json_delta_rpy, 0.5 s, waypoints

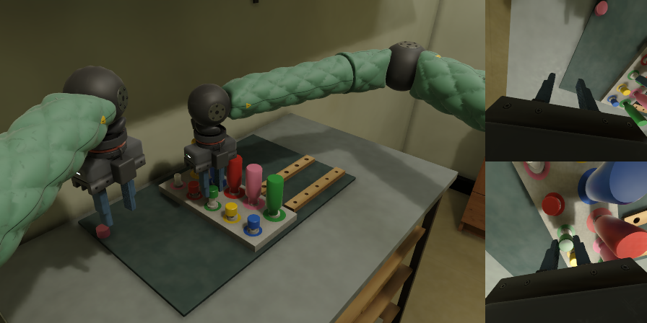R 796 -1 78, 0 0 -100, -15 -99 0, 27. L 756 258 182, 0 -1 -100, 15 -99 1, 41. Base. Camera 236 523 610, 57 -64 -51, -74 -67 1

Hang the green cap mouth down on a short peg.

{"right": {"position": {"x": 0.9, "y": 0.0, "z": -17.4}, "grip": 0.21}, "left": {"position": {"x": 0.1, "y": -0.3, "z": -0.4}, "rotation": {"roll": 0.2, "pitch": -0.2, "yaw": -0.3}}, "base": {"forward": 0.0, "left": 0.1, "turn_left": 0.1}}
